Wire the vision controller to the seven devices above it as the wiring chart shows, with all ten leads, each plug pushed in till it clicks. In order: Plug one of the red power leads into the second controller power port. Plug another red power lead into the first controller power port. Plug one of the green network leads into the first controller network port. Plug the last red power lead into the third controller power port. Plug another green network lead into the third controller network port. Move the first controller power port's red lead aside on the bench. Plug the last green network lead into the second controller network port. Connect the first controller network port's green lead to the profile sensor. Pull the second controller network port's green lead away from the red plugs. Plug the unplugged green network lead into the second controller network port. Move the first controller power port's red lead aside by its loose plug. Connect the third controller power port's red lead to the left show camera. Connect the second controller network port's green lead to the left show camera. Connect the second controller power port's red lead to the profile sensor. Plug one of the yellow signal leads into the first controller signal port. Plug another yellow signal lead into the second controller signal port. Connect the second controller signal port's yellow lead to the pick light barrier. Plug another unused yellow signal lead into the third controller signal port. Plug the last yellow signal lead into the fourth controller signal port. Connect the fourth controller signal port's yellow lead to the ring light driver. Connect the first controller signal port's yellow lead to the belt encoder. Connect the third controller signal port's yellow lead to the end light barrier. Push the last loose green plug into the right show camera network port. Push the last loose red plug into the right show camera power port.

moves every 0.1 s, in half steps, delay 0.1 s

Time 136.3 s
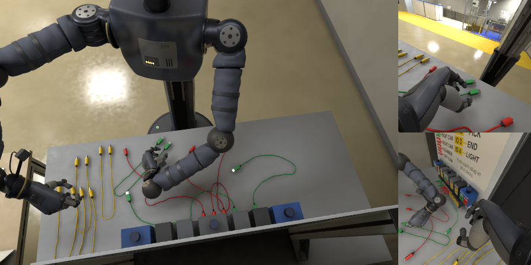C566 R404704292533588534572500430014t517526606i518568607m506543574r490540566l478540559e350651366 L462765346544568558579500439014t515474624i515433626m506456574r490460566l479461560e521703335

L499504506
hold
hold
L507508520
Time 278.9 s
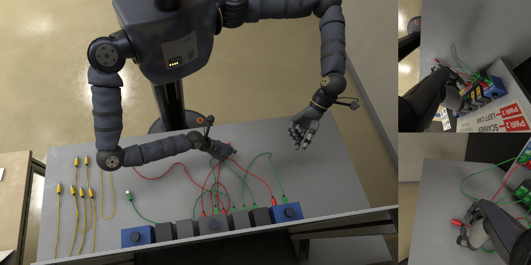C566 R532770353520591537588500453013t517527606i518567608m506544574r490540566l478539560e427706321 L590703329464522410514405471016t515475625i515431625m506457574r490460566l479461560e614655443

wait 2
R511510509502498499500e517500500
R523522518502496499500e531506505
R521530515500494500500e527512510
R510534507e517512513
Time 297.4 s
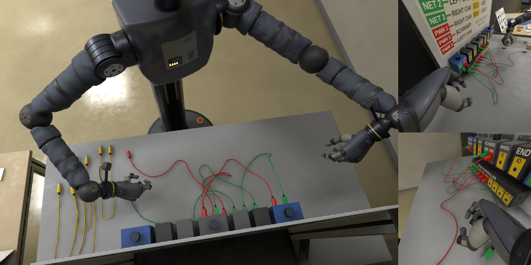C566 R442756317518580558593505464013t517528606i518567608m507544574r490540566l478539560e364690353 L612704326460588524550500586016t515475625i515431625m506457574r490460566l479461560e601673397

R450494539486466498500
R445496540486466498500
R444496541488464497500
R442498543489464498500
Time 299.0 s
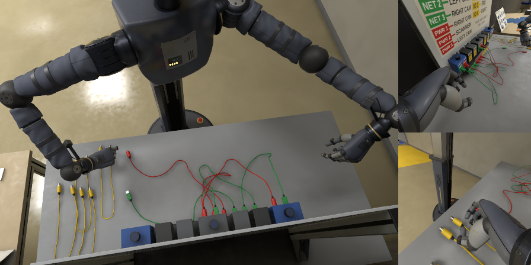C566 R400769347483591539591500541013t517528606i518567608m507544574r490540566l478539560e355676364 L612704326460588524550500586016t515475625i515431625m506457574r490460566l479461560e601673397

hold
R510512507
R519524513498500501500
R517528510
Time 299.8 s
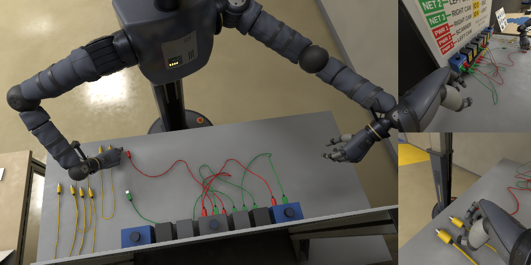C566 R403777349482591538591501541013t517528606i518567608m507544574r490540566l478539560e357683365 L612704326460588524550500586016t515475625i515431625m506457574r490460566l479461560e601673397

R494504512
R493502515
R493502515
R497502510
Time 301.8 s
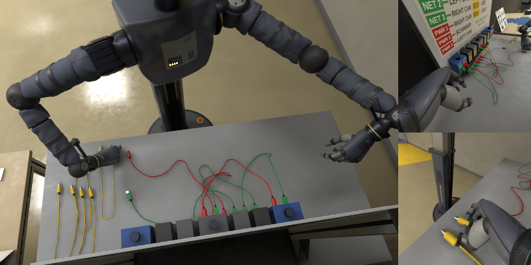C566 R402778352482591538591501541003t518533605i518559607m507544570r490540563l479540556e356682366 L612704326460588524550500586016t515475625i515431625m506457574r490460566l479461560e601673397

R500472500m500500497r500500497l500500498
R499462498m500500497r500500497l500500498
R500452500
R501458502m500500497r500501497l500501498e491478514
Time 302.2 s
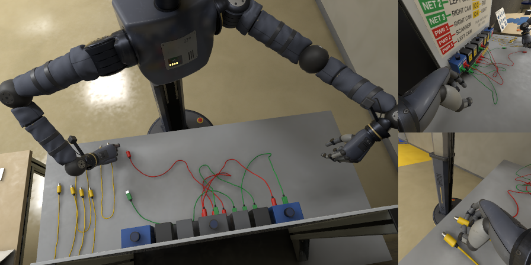C566 R402769352482591538591501541003t518534606i518560608m507544567r490540559l479540553e354673365 L612704326460588524550500586016t515475625i515431625m506457574r490460566l479461560e601673397

R501478502i501494497m500500497l500501498
Ri501494498m500500497
Rm500501498r500501499l500501499
hold
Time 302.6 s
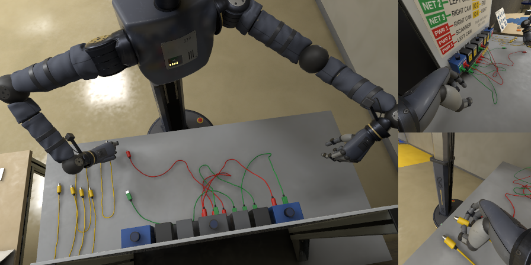C566 R402767352482591538591501541003t518534606i518560608m507544563r490541557l478541552e353673367 L612704326460588524550500586016t515475625i515431625m506457574r490460566l479461560e601673397

R505498496i501494497r500501499
R522494489500498500500e505516496
R543488478500494500500e511526482
R562484467498486501500e520526456
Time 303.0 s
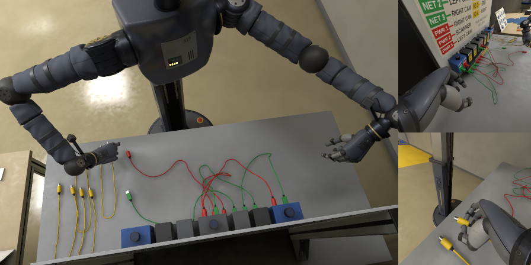C566 R407765350482591538590500543004t518534606i518559608m507545563r490542556l478542551e354676365 L612704326460588524550500586016t515475625i515431625m506457574r490460566l479461560e601673397

R573480461497478502500r499501500e528548457
R578478458496474501500t501505498i501493496e538580474
R580478461492470499500t501507497i502491495e549586472
R577478466489466498500i502490494
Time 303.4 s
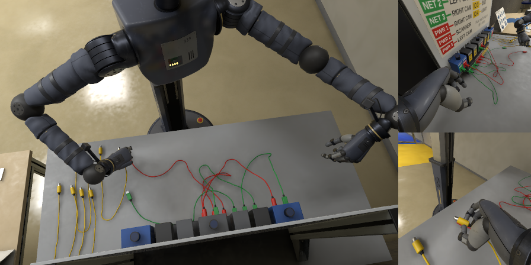C566 R423761341474592530580503560003t518534606i519559608m507545563r490543556l478542551e363690357 L612704326460588524550500586016t515475625i515431625m506457574r490460566l479461560e601673397

R570480471489464498500t501509496i502489494
R564482476487464499500t501510495i501489493
R556484479487464499500
R551486482489464498500t501508497i502491495
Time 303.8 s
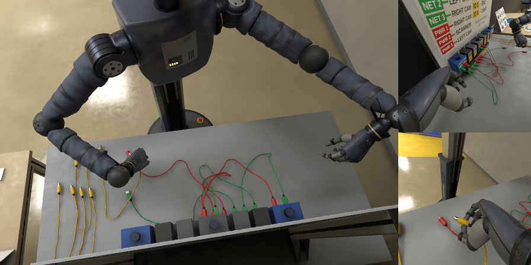C566 R435758335468594516563509577003t518534605i518559607m507545563r490543556l478542551e372700350 L612704326460588524550500586016t515475625i515431625m506457574r490460566l479461560e601673397

R548486485489464498500t501504499i501494497r500501499e546512454
R545486487489464498500t501503499i501495498e540494446
R541488488489464498500t500505498i501494497e537488448
R539490489489464495500t500506497i501492496e536486451
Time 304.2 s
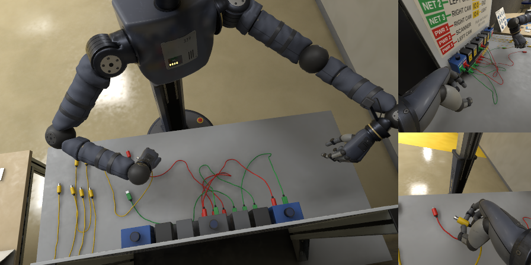C566 R447754331467594496536516592004t518533606i518559608m507545563r490543556l478542551e385703337 L612704326460588524550500586016t515475625i515431625m506457574r490460566l479461560e601673397

R537490490489464495500t501507497i502491495e536484454
R536490491490464497500t501509496i502490494e539484454
R536490491490464497500t501510495i502489493e539484459
R533490491490464497500e538486464
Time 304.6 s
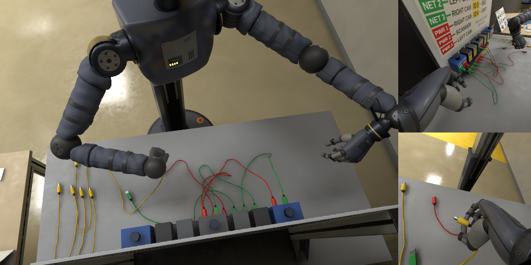C566 R454753328472594482513522597003t518534606i518559607m507545563r490543556l478542551e391700329 L612704326460588524550500586016t515475625i515431625m506457574r490460566l479461560e601673397

R532492489490464497500t501509496i502490495e537482466
R532492489490464497500t501508497i502491496e537476463
R531492488490464497500t501506497i502492496e536478468
R531494488490464497500t501503498i501495497e536480471
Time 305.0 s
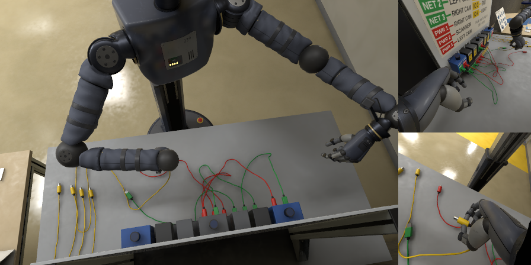C566 R462751325481593468487530595003t518534606i519559608m507545563r490543556l478542551e399696321 L612704326460588524550500586016t515475625i515431625m506457574r490460566l479461560e601673397

R528496487490464497500t500503499e534482475
R527496486490464497500e531490482
R525498484490464497500e530486483
R525500484490464497500e527478480
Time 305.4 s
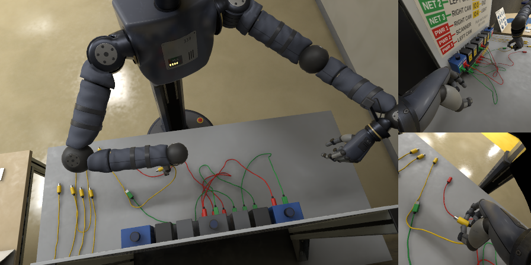C566 R468750321493590458462537585004t518533606i518559607m507545563r490543556l478542551e407692316 L612704326460588524550500586016t515475625i515431625m506457574r490460566l479461560e601673397

R523502481489464498500e525482484
R522504479489464498500
R518506477492464499500
R514510475492462499500
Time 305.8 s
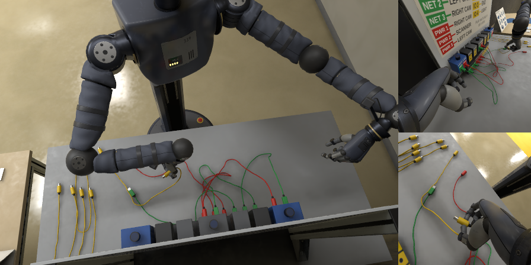C566 R474751316509586451439544566004t518533606i518559607m507545563r490543556l478542551e413689312 L612704326460588524550500586016t515475625i515431625m506457574r490460566l479461560e601673397

R510512473490462497500
R506516474490464497500
R500518473489464498500t501504498
R498518474488464497500
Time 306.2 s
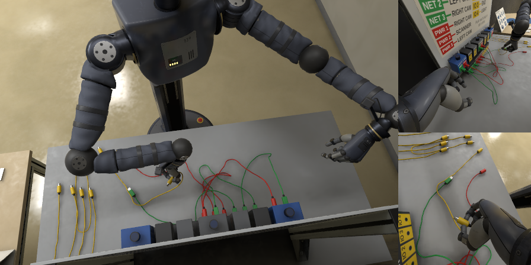C566 R477754310525582449424549542004t518533606i518559607m507545563r490543556l478542551e412687312 L612704326460588524550500586016t515475625i515431625m506457574r490460566l479461560e601673397

R498520474489464495500
R500520473490464497500
R502520472489464498500
R504518472488464497500t500504498
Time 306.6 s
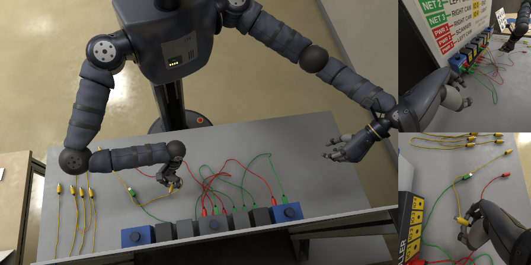C566 R477758304539578451417553519004t518533606i518559607m507545563r490543556l478542551e409686312 L612704326460588524550500586016t515475625i515431625m506457574r490460566l479461560e601673397

R507518472489464495500
R510518470489464495500t500506497i501493496
R518518464489466495500t500507497i501492496
R539520452492472496500t501508496i502491495
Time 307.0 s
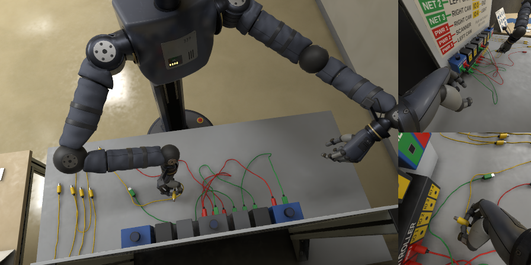C566 R480762298554573458418556491004t518533606i518559607m507545563r490543556l478542551e405685313 L612704326460588524550500586016t515475625i515431625m506457574r490460566l479461560e601673397

R557524443495480496500t501510496i502490495
R564522446496488498500t501511495i502489494
R559518455
R544512468t502512494i503488494
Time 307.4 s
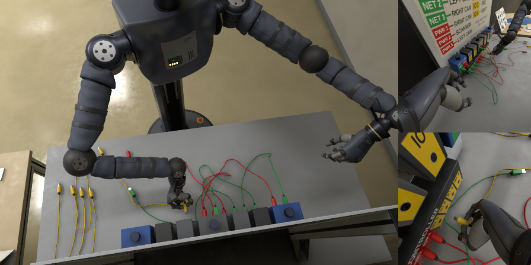C566 R494767285561570462421557478003t518533606i518558607m507545563r490543556l478542551e415687311 L612704326460588524550500586016t515475625i515431625m506457574r490460566l479461560e601673397

R529508479i502488494
R513502488t502510496i501490495
Rt501506498i498493496
Rt501504499i501494498
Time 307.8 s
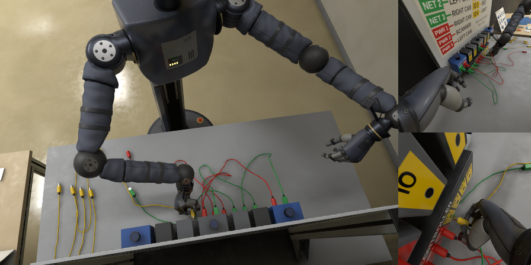C566 R498768282561570462421557478003t518534606i519559608m507545563r490543556l478542551e419687310 L612704326460588524550500586016t515475625i515431625m506457574r490460566l479461560e601673397

hold
Rt501505498i501494497
R501500502503502500500
R503500500507510500500
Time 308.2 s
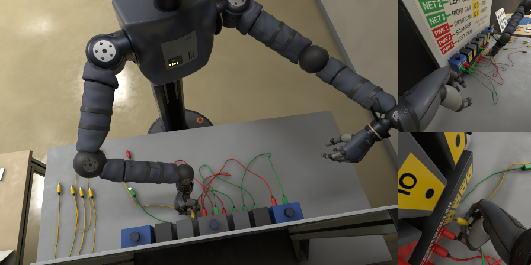C566 R498768282560570462421557479004t518533607i518559608m507545563r490543556l478542551e419687310 L612704326460588524550500586016t515475625i515431625m506457574r490460566l479461560e601673397

R505498496508512501500
R504500495506506501500
R503500490
R500500490
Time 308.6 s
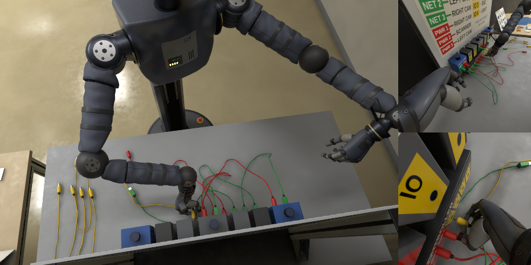C566 R498769281558572462419557486004t518533607i518559608m507545563r490543556l478542551e421687310 L612704326460588524550500586016t515475625i515431625m506457574r490460566l479461560e601673397

R501498492
R501498492
R503498490
Rt502507497i502492496
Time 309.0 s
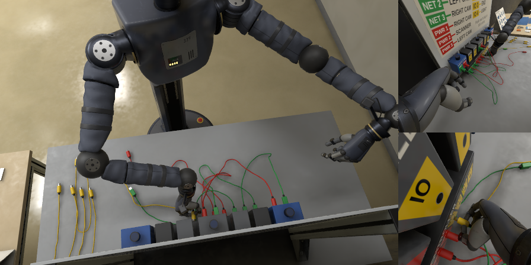C566 R498768280558572462419558486004t517533606i518559608m507545563r490543556l478542551e421687310 L612704326460588524550500586016t515475625i515431625m506457574r490460566l479461560e601673397

R501500492t502509496i502491495
Rt502510496i502490495
Rt502511495i502489494
Rt503512495i502488494
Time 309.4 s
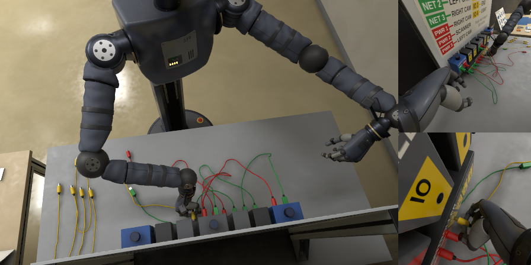C566 R498768280558572462419558486003t517534606i519559607m507545563r490543556l478542551e421687310 L612704326460588524550500586016t515475625i515431625m506457574r490460566l479461560e601673397

R501498494
R501498502
R499498506
R498496507t502510495
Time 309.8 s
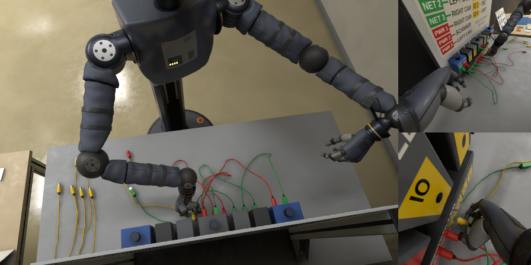C566 R498768280558572462419558486003t518534606i519559608m507545563r490543556l478542551e421687310 L612704326460588524550500586016t515475625i515431625m506457574r490460566l479461560e601673397

R498496507t501507497i500492496
Rt501504498i500494497
Rt501505498
hold
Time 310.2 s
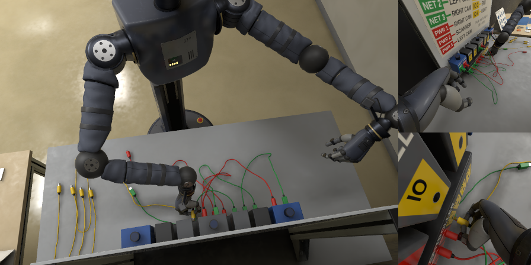C566 R498768281558572462419558486004t519533606i518559608m507545563r490543556l478542551e421687310 L612704326460588524550500586016t515475625i515431625m506457574r490460566l479461560e601673397

R500500500
R498500501500498500500
R496500501494490499500
R496500498489486498500
